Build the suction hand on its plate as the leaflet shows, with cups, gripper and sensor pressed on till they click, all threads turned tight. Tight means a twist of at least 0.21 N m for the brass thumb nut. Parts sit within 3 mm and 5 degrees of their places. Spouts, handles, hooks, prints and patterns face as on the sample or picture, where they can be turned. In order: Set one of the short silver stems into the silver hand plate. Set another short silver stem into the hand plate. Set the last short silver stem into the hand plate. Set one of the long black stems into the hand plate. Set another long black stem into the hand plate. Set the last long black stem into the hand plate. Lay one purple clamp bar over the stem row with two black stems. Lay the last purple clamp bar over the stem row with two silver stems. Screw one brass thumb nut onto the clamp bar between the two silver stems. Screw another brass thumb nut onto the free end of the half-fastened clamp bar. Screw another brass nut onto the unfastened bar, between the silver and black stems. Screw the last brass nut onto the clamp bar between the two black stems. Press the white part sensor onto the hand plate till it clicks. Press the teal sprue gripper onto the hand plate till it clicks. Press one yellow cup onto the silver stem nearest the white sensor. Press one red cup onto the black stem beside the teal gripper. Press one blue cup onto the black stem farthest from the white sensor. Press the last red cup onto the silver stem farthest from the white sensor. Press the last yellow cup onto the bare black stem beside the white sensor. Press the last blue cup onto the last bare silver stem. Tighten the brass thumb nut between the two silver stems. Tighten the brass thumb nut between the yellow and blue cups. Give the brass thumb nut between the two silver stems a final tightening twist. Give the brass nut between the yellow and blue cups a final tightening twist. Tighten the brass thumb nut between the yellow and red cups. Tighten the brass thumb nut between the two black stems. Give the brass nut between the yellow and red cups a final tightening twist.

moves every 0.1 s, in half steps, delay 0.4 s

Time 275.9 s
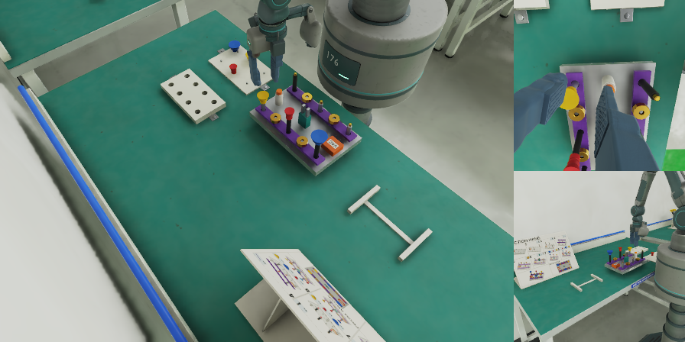C558 R502677434501600499593500537037e538526455

R440532600502468502500
R442532598502466502500
R443534591503464504500
R453532578502466502500
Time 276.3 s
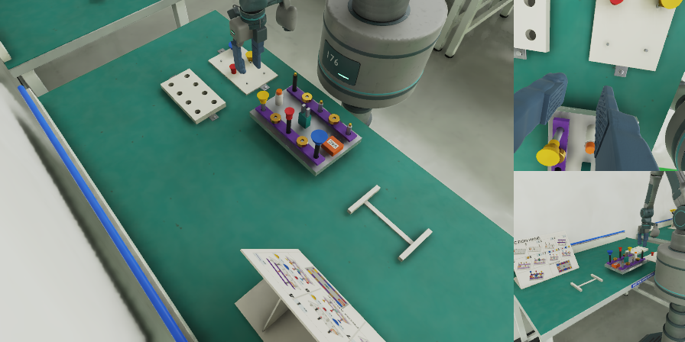C558 R490683454500600499584500554037e527530464

R463528562502472502500
R476524542502480502500
R485518524502488502500
R496510511502494502500
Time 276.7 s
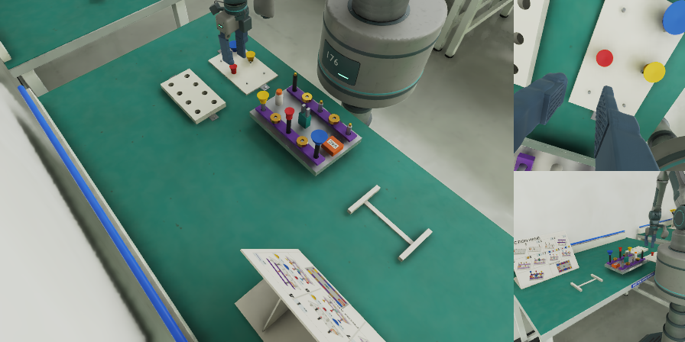C558 R478690473500600499569501573037e516536475

hold
hold
hold
hold
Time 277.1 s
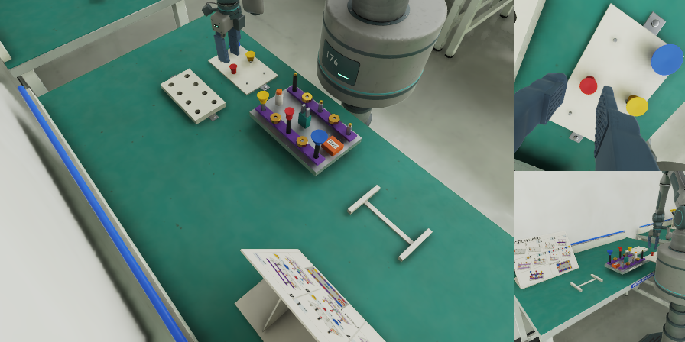C558 R474695481500600499559500581037e510542481

hold
R504496497
R503496495
hold
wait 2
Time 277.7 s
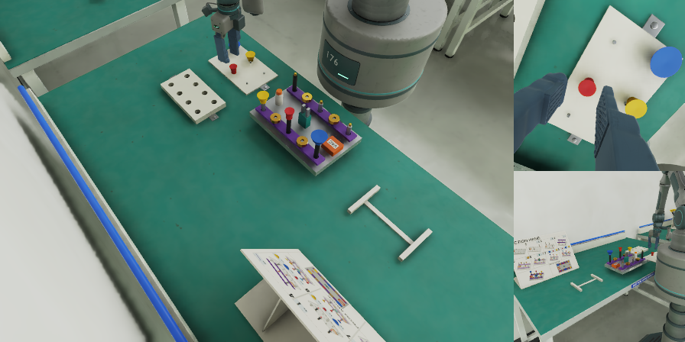C558 R473695481500600500559500581037e509542481

R504508499
R508522497
R510538497
R509544495
R505538495
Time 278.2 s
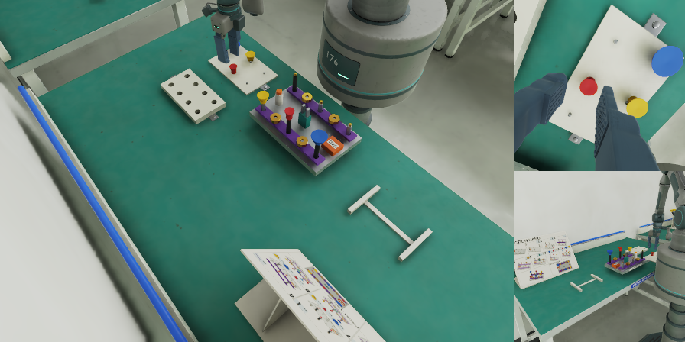C558 R474695480500600500559500581037e509542481

R503528495
R502518498
R502514498
R502506498
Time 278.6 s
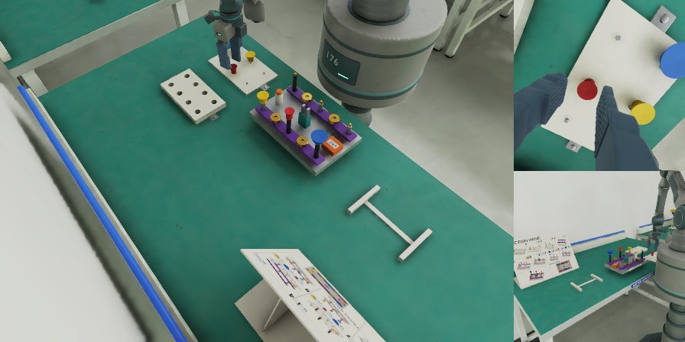C558 R475702480500600500559500581037e505547480

R502502500
hold
R502498500500500500463
hold
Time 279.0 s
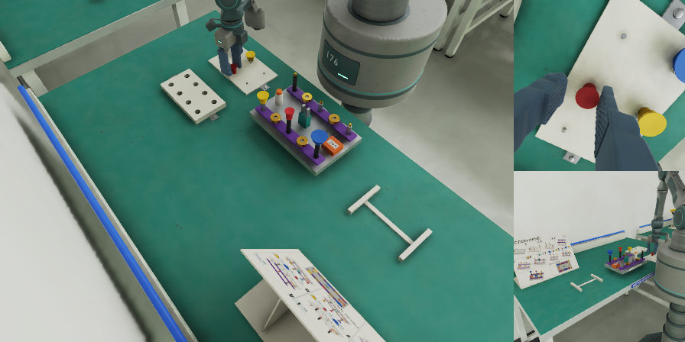C558 R475707479500600500559500581037e501551480

hold
hold
hold
hold
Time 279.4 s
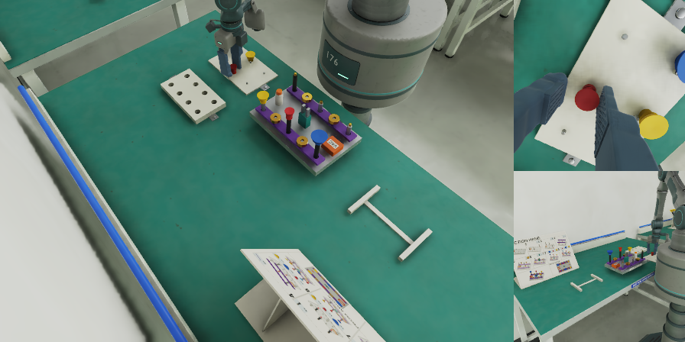C558 R474707479500600500559500581037e501551480

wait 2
R504486501
R504472499
R509452495
R518436483
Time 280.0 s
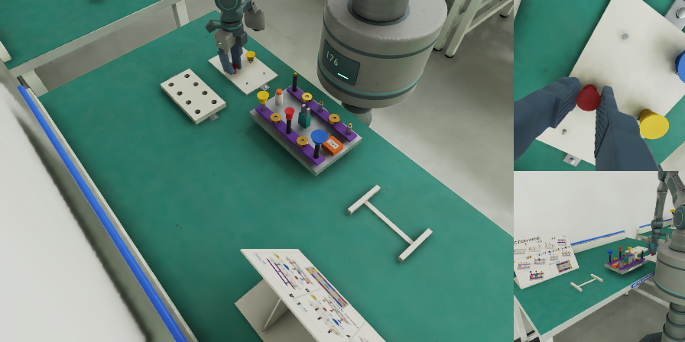C558 R474707479500600500559500581023e501551480

R537426466
R555424449
R570432437
R577440430
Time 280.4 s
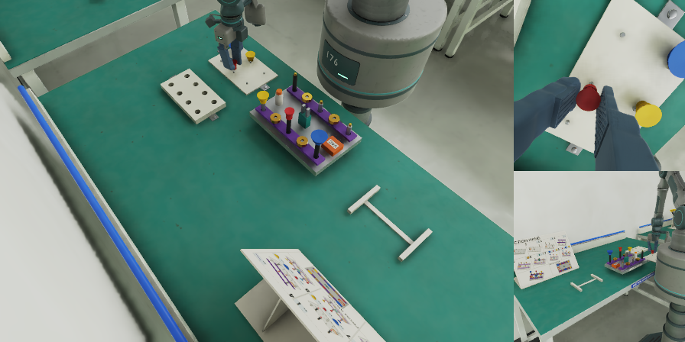C558 R475701478500600500559500581023e504547480

R580450426
R582456423
R583460421
R585464421
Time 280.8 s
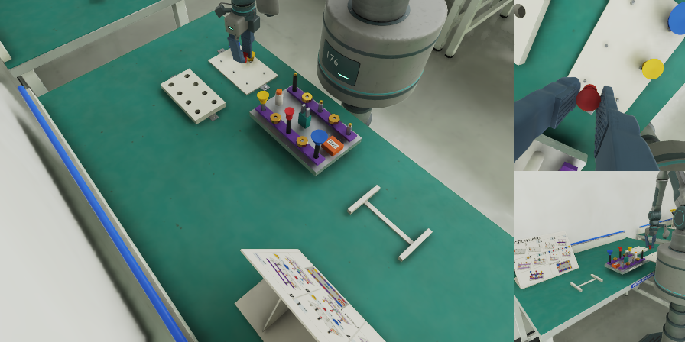C558 R486687468499600500559500581023e518535474

R587468420
R587472420
R587474418
R587476418
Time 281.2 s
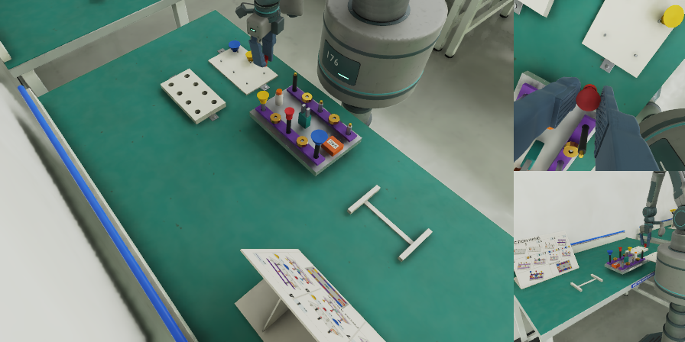C558 R502678453499600501559500581023e533526465

R587480418
R589484418
R589488418
R589490418
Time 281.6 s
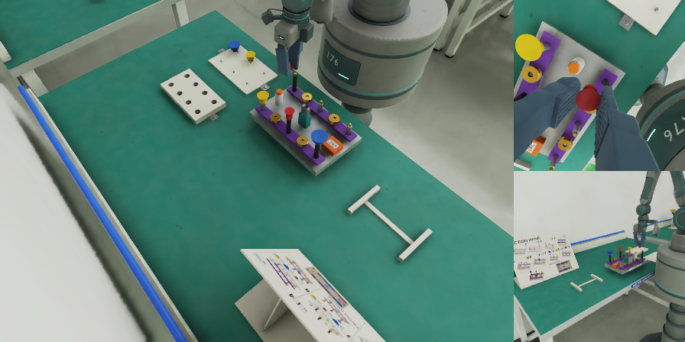C558 R519673436499600501559500581023e547521459

R587496418
R585504419497500496500
R577514430
R562520442
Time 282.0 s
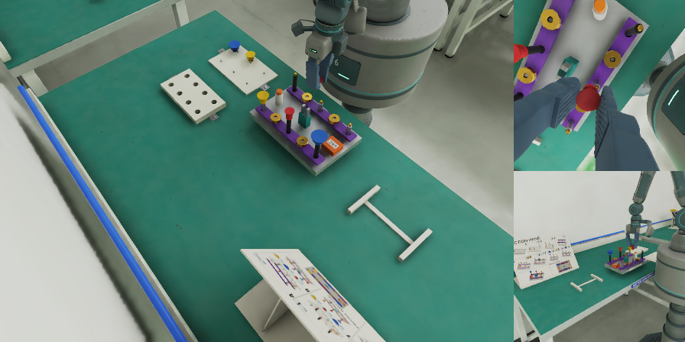C558 R536670420498600501559500581023e559519453

R539522466
R520522483
R507514495
hold
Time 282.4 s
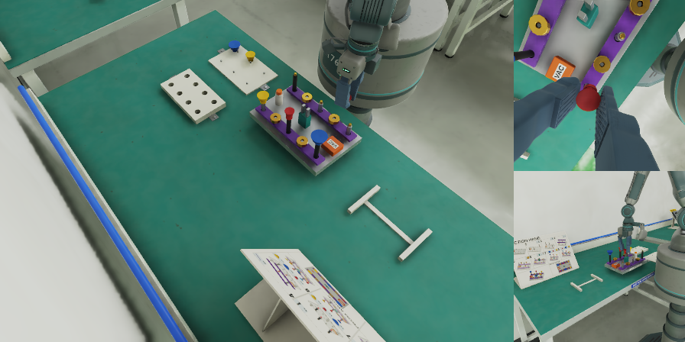C558 R551672405499600501559500581023e566521445

hold
hold
hold
R498498502
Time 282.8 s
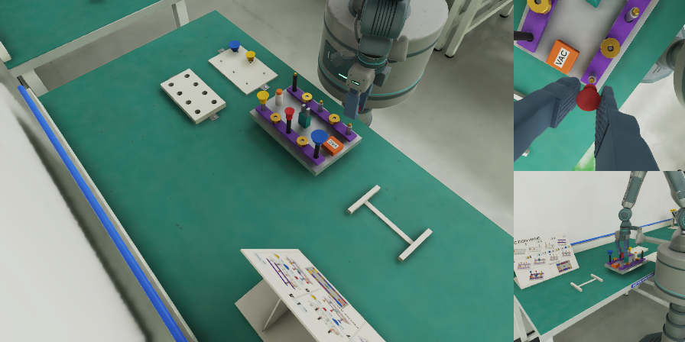C558 R555675401500600500559500581023e567524438

R499498504
R499498504
R499498504
hold
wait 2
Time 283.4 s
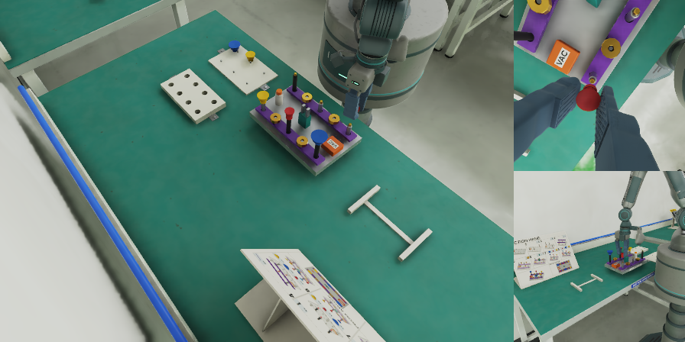C558 R555675401500600500559500581023e567524438

R501506504
R503516504
R502530502
R502536502
R500532502
R501522504
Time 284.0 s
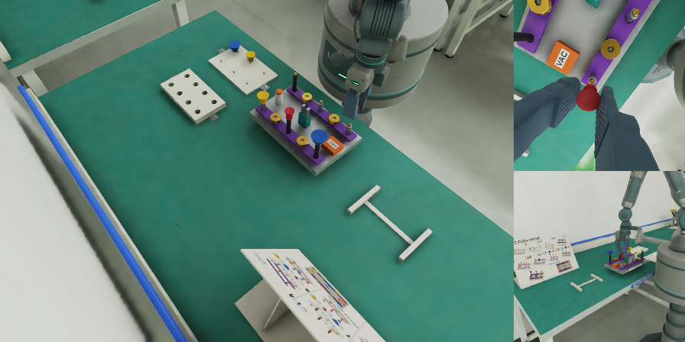C558 R555676401500600500559500581023e567524437

R501514504
R500510502
R500506502
hold
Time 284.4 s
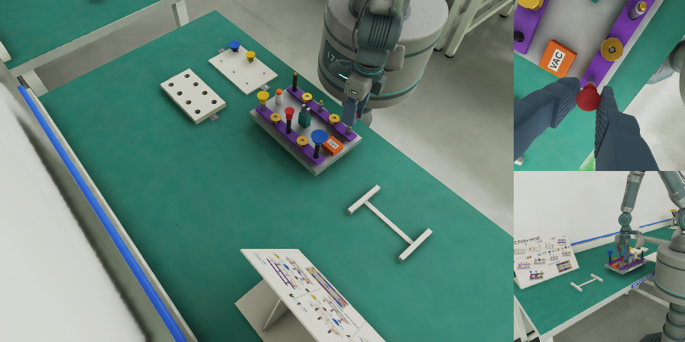C558 R555683401500600500559500581023e565528431

hold
hold
R500504502
R500510502
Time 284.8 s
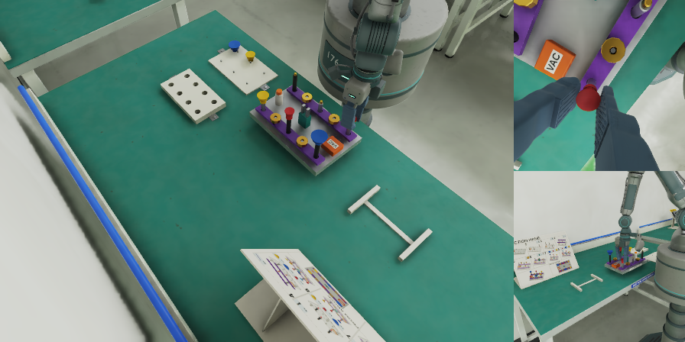C558 R555685401500600500559500581023e564530428

R500516502
R500522502
R500528502
R500532502
hold
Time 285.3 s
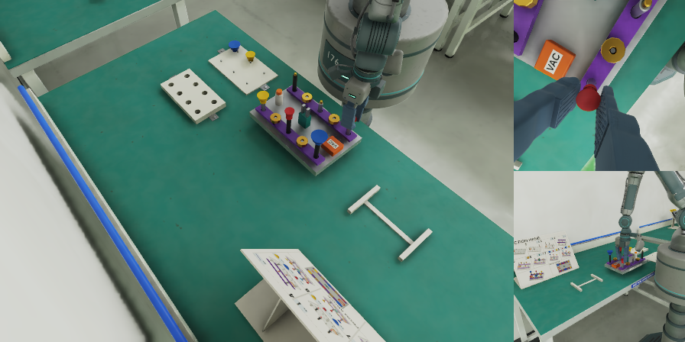C558 R555685401500600500559500581023e564530428

hold
hold
R501518504
R501510504
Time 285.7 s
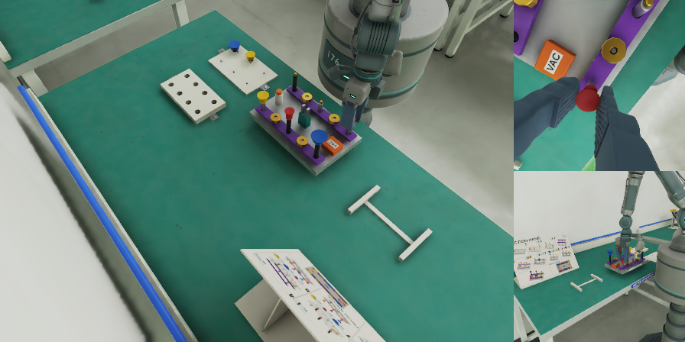C558 R555686401499600499558502581023e564531427

R501502504
R501494504
hold
hold
hold
